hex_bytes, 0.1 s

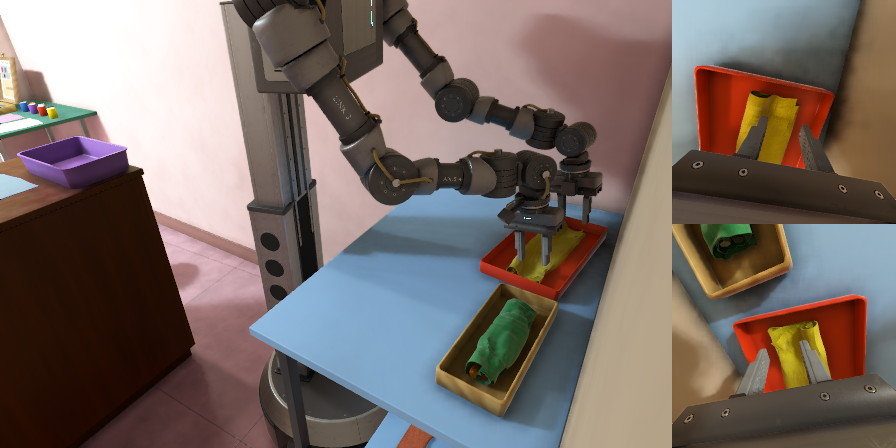R 413 560 790, 13 98 -12, -69 18 70, 43. L 586 561 957, 12 98 -13, 69 -18 -70, 44. Base. Camera 623, -3 49 87, 100 7 0

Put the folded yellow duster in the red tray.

8438BF79D8008008005CF7BF7477A08008008005DE800800800
